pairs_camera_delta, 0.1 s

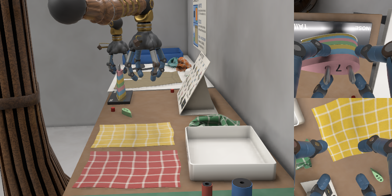R -1 -95 1386, 5 97 25, -47 -20 86, 85, tips 0 -52 179, 51 0 179, 0 52 179, -52 0 179. L -166 -170 2038, 5 94 32, -72 -19 67, 68, tips 0 44 178, 45 1 178, -1 -44 178, -43 -1 178. Base. Camera 522, -4 -97 -26

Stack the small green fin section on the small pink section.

R: position x=+0 y=+0 z=+0 grip=-1 thumb thumb_x=+0 thumb_y=+0 thumb_z=+0 index index_x=+0 index_y=+0 index_z=+0 middle middle_x=+0 middle_y=+0 middle_z=+0 ring ring_x=+0 ring_y=+1 ring_z=+0 | L: grip=+4 thumb thumb_x=+0 thumb_y=+1 thumb_z=+0 index index_x=+1 index_y=-1 index_z=+0 middle middle_x=+0 middle_y=-2 middle_z=+0 ring ring_x=-3 ring_y=+1 ring_z=+1
